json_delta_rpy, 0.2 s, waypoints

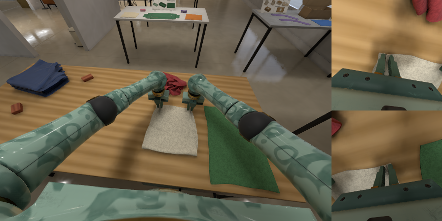R 578 -102 855, 7 0 -100, -5 -100 0, 11. L 584 82 855, 6 -1 -100, -6 -100 1, 11. Base. Camera 121 6 1422, 60 5 -80, 8 -100 0

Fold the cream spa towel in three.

{"right": {"position": {"x": 0.2, "y": 2.0, "z": -3.5}, "rotation": {"roll": -0.1, "pitch": 0.1, "yaw": 0.0}, "grip": 0.07}, "left": {"position": {"x": 0.5, "y": -1.0, "z": -3.5}, "grip": 0.07}, "base": {"forward": 0.3, "left": 0.0, "turn_left": 0.0}}
